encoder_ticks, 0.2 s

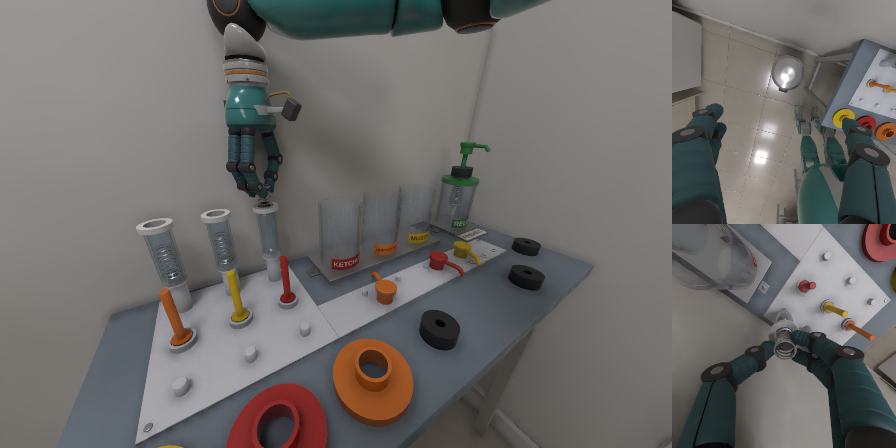R joints 92 61 -75 85 95 -87 -72, 534 -242 194, -1 0 -100, -44 90 0, 15, tips 0 -17 145, 12 16 147, -12 15 147. L joints 117 75 -86 88 -68 98 -51, 490 290 369, 0 0 -100, 0 -100 0, 126, tips 0 75 145, 12 -74 147, -12 -74 147. Torso joints 471. Base. Head -45 24. Camera 173 -65 292, 65 -64 -41, -70 -71 0
3093,2744,1197,3017,3134,1056,1227,15,0,-17,145,12,16,147,-12,15,147,3376,2898,1075,3052,1275,3161,1465,126,0,75,145,12,-74,147,-12,-74,147,471,0,0,2048,1540,2320

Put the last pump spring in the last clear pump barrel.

3088,2740,1195,3014,3130,1060,1226,1,0,-7,141,12,7,144,-12,6,143,3376,2898,1075,3052,1275,3161,1465,126,0,75,145,12,-74,147,-12,-74,147,471,0,0,2048,1541,2321
